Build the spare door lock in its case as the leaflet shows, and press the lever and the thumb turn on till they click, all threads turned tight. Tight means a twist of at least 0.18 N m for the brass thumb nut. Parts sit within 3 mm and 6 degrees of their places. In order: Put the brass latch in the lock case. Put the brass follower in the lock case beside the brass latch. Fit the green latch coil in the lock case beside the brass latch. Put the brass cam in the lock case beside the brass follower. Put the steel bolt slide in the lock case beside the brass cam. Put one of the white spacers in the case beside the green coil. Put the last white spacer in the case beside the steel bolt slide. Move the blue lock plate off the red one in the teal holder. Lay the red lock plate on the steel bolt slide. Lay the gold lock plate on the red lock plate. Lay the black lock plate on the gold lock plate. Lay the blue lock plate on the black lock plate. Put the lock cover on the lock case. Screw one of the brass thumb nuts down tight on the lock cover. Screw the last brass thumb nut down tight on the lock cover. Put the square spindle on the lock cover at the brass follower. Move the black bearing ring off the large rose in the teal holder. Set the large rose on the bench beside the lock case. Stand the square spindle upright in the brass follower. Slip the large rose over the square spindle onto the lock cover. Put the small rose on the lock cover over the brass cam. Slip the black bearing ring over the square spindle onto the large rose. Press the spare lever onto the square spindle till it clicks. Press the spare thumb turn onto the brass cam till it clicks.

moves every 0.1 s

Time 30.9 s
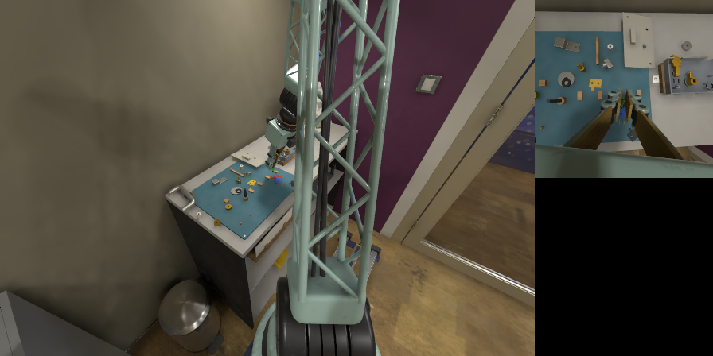C539 R505633441477594525573500568008e521458349 E447539

R520488560500496500500
R521492562501496500500
R520497562502496500500
R519502558502497500500
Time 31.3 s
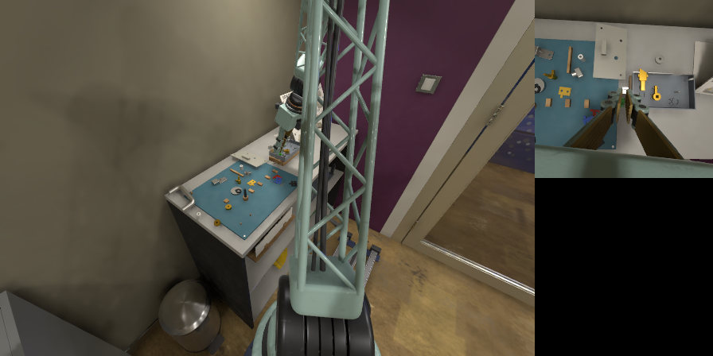C539 R515630467475595521569501573008e527466363 E447539

R515508547502498500500
R510511534503498500500
R504513517
R500511506
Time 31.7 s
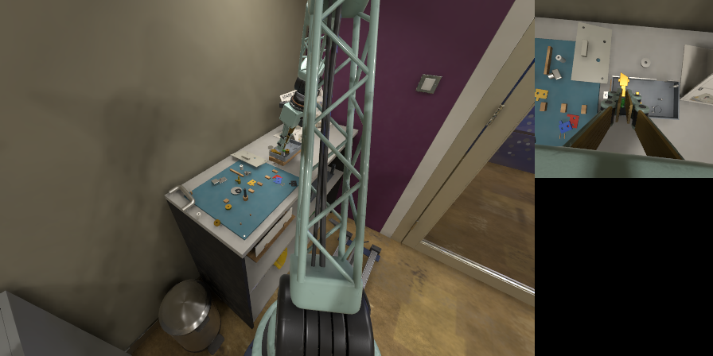C539 R519635479474594521567501575008e530474375 E447539

R499508500
R499505499
hold
hold
